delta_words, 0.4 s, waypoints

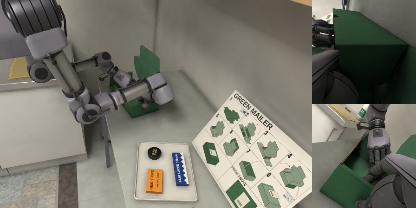R -15 678 893, -10 97 21, -50 -23 84, 13, tips 15 36 125, 22 65 125, 5 62 124, -12 43 58, -27 39 53. L -84 696 1085, 62 69 37, -51 0 86, 26, tips 15 -25 124, 22 -66 125, 5 -66 126, -11 -40 66, -27 -39 57. Base. Camera 722, 4 59 81, 100 -7 0

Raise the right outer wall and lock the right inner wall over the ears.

R left 4 down 10 near 2 tipnear 1 tipleft 1 close 12t501508498i500499500m500500500r500499501l500500500 L left 1 down 4 away 1 tipaway 0 open 13t500498501i502480501m500484502r500500506l500501503
